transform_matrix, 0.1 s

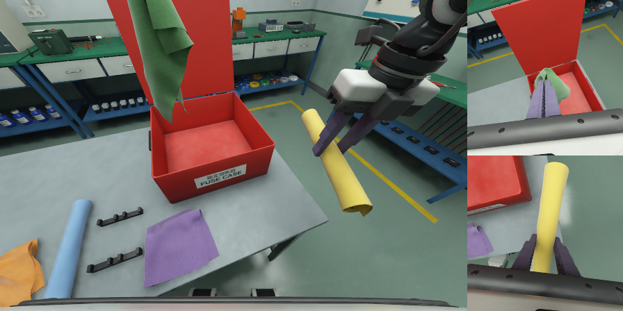R 398 -218 1041, 7 7 -99, -1 -100 -7, 38. L 516 158 1343, 67 12 -73, 17 -99 -1, 3. Base. Head 0 48. Camera 149 0 1300, 67 0 -74, 0 -100 0
right matrix: 0.997 -0.010 0.073 0.398 -0.015 -0.998 0.069 -0.218 0.072 -0.070 -0.995 1.041; gripper: 0.038
left matrix: 0.725 0.167 0.668 0.516 0.118 -0.986 0.119 0.158 0.678 -0.008 -0.735 1.343; gripper: 0.003
base: 0.000 0.000 0.000
head: 0.001 0.838

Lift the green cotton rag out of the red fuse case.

right matrix: 0.997 -0.010 0.074 0.398 -0.015 -0.998 0.069 -0.217 0.073 -0.070 -0.995 1.043; gripper: 0.028
left matrix: 0.724 0.167 0.669 0.516 0.118 -0.986 0.119 0.158 0.679 -0.008 -0.734 1.343; gripper: 0.004
